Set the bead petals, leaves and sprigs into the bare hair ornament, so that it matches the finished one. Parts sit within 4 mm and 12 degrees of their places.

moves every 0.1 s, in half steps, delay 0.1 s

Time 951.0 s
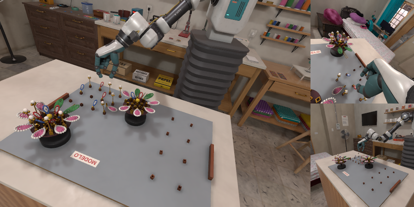C537 R458580394498599488401496484013t515527624i515567626m507544574r490541566l479539559e506555478

R426548533518536503500
R428558532517534502500
R433558529516532500500
R439556527515528500500
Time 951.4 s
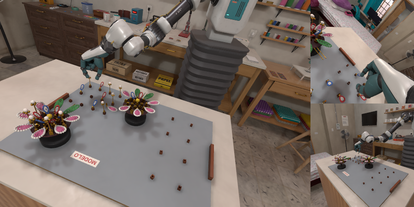C537 R442591401496600501400496509013t515527624i515567626m507544574r490541566l479539559e508552467

R450550522513524501500
R462540519508518500500
R480524510504510501500
R495510505502504501500
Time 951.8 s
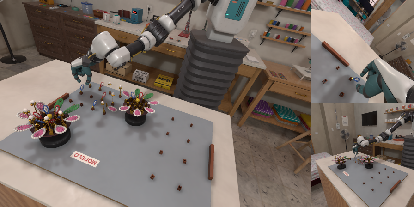C537 R432601405499599510403496524013t515527624i515567626m507544574r490541566l479539559e510547456

hold
hold
hold
hold
hold
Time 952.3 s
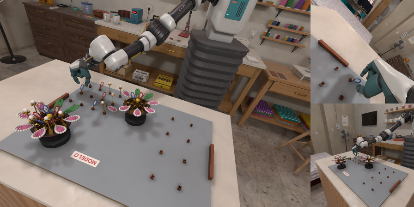C537 R431602406498599511403495525013t515527624i515567626m507544574r490541566l479539559e511546455

hold
R503494503
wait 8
R503498503
R502500501
R502504501
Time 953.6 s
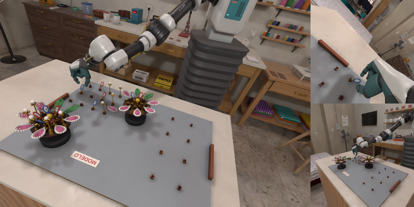C537 R431602406498599511403495525013t515527624i515567626m507544574r490541566l479539559e511546455

R502504501
R503506503
R503506503
R503506503
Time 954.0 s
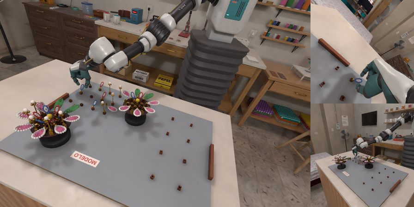C537 R431604406498599511403495525013t515527624i515567626m507544574r490541566l479539559e511546454

R503504503
R502502501
hold
hold
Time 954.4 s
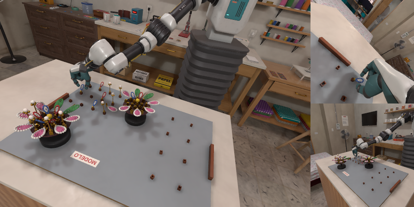C537 R431606406498599511403495525013t515527624i515567626m507544574r490541566l479539559e511546453

hold
Rt500504500i500494500
hold
Rt500504500i500494500
Rt500504500i501493499
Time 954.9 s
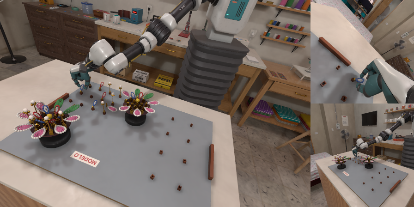C537 R431606405498599511403495525007t515531624i515562626m507544574r490541566l479539559e512546453

Ri501493500
Rt500501500i501496499
Rt500502499m500500498r500500499l500500499
Rm500500497r500500498l500500498
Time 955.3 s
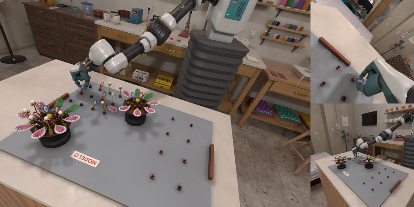C537 R431606405498599511403495525006t515530625i516559626m507544574r490541565l479539559e511546453

Ri500498499
Rm500500498r500500498l500501498
hold
R501496502501498498500
R498494501504498493500
R500494500504498491500
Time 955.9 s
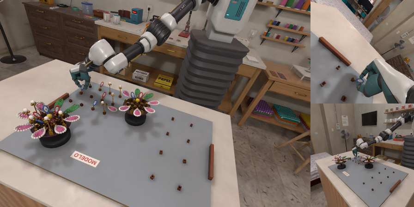C537 R431606405499599512403497524006t515530624i516559625m507544571r490541563l478540557e511543451

R502494501503498495500
R504492505
R505486505
R504482505
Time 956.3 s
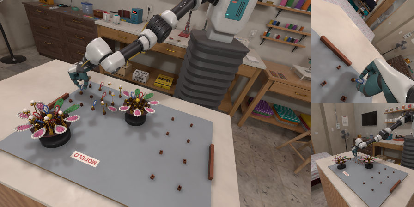C537 R430606405503599513403500523006t515530624i516559625m507544571r490541563l478540557e511541449

R503476503
R504468501
R508458500500496500500
R514452498500486500500
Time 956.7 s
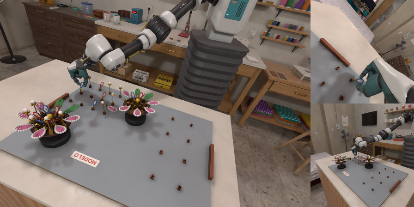C537 R431601405502599513403499523006t515530624i516559625m507544571r490541563l478540557e510543452

R519446495500476500500
R526442491500468500500t501503499m500500499
R531436485502464499500
R533436485502462499500
